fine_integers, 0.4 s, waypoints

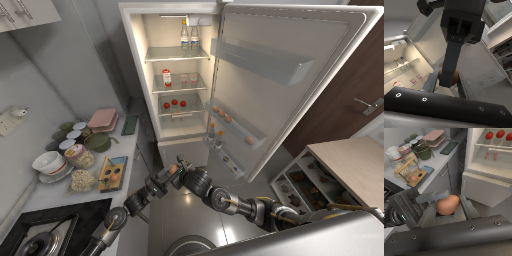R 455 18 392, 65 44 -62, 59 -81 4, 55. L 454 21 387, 49 -84 23, -43 -46 -78, 41. Base. Camera 143 -15 974, 70 -14 -70, -19 -98 0
45474,1823,39169,-24935,-8423,-12259,5492,45357,2126,38711,10502,-15771,23822,4148,0,0,0

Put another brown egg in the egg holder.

44694,1704,39420,-24938,-8475,-12320,5225,44599,2153,39092,10403,-15721,23977,3871,0,0,0
